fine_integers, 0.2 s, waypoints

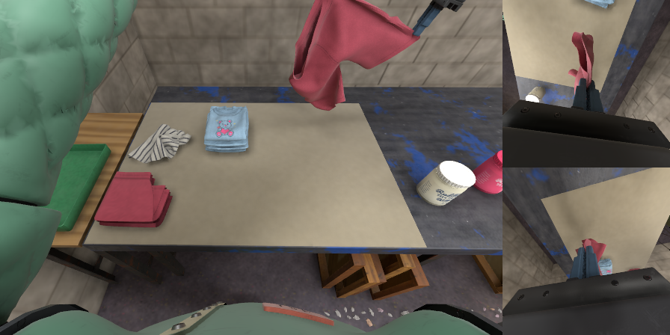R 891 -518 1242, 0 26 -97, -100 1 0, 3. L 894 -226 1336, 0 0 -100, 100 -1 0, 3. Base. Head 0 52. Camera 142 -6 1520, 61 0 -79, 0 -100 0
89082,-51790,124245,-20744,20849,2699,260,89440,-22576,133646,-22325,-22083,20,345,0,0,0,-8,8994

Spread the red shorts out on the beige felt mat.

87102,-56706,123553,-20839,21001,2516,502,87565,-27336,133125,-22372,-22186,85,586,-22,-35,-1,-12,8992
